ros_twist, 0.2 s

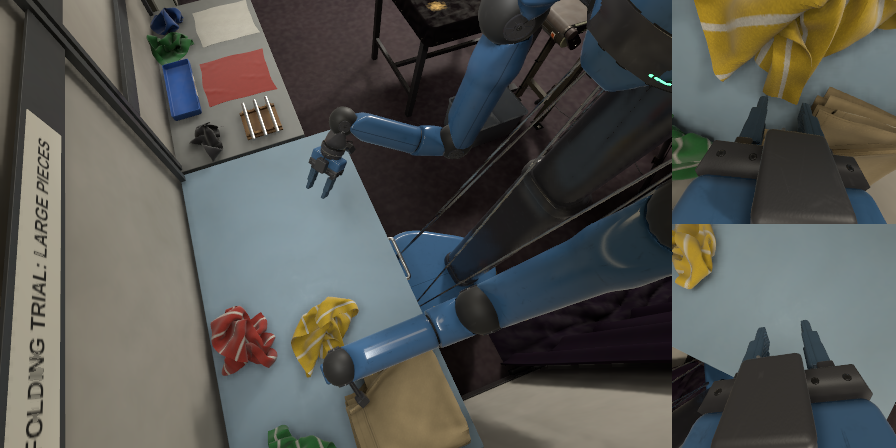R 472 -271 984, 49 29 -82, 56 -83 4, 47. L 578 218 851, 0 -1 -100, -100 -9 0, 45. Base. Camera 556 224 1826, -10 -39 -91, -94 34 -4

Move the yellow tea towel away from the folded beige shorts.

right_twist: {linear: {x: 0.000, y: 0.000, z: 0.000}, angular: {x: 0.00, y: 0.00, z: 0.00}}
right_gripper: {position: 0.047}
left_twist: {linear: {x: 0.002, y: -0.002, z: -0.025}, angular: {x: 0.01, y: 0.03, z: -0.26}}
left_gripper: {position: 0.045}
cmd_vel: {linear: {x: 0.000, y: 0.000}, angular: {z: 0.00}}
